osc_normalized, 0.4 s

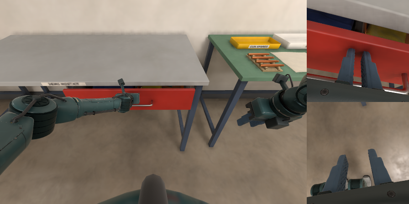R 414 -305 266, 35 13 -93, 0 -99 -13, 34. L 724 121 118, 86 -1 -52, 0 -100 2, 12. Base. Head 0 43. Camera 112 0 639, 73 0 -68, 0 -100 0

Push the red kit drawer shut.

[0.000, 0.000, 0.000, 0.000, 0.000, 0.000, 0.38, 0.062, -0.001, 0.000, 0.000, -0.012, 0.001, 0.78, 0.000, 0.000, 0.000, 0.000, 0.000]
